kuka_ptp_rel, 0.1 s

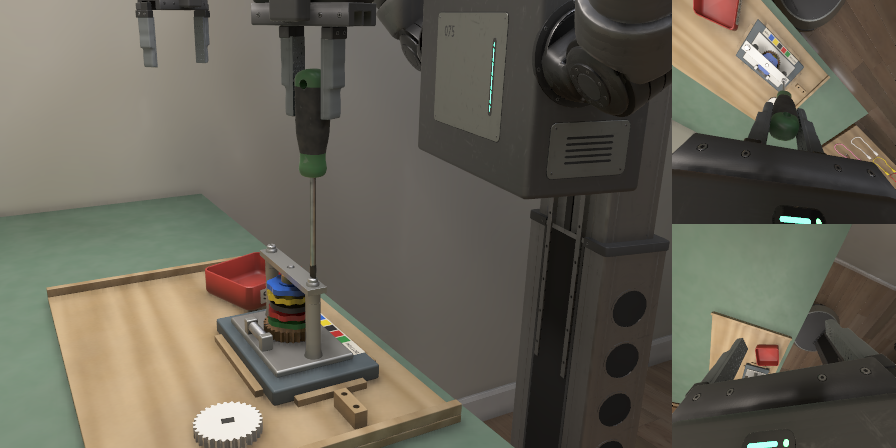R joints 144 19 -136 94 -63 48 -159, 529 -240 1169, 0 0 -100, -71 -70 0, 110. L joints 145 36 -121 118 -75 40 26, 431 272 1154, 1 1 -100, -64 77 0, 31. Torso joints 707. Camera 589 906 1239, -26 -92 -30, -96 27 0

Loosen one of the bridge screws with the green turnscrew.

R: PTP_REL {A1 0.01, A2 -0.05, A3 -0.06, A4 -0.12, A5 -0.02, A6 0.09, A7 -0.10}
L: PTP_REL {A1 -0.02, A2 -0.13, A3 0.01, A4 -0.16, A5 -0.06, A6 0.10, A7 12.55}
L: GRIP(21.6)
